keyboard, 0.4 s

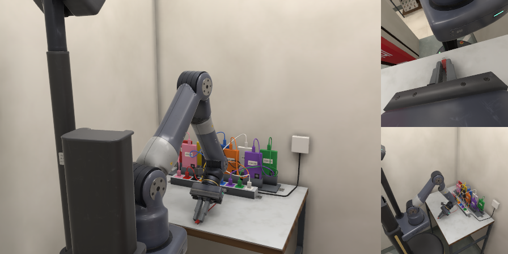R 22 575 1105, -33 64 -69, -90 0 43, 12. Base. Camera 590, 0 22 97, 100 1 0

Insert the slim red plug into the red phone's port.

> r43 w9 x12
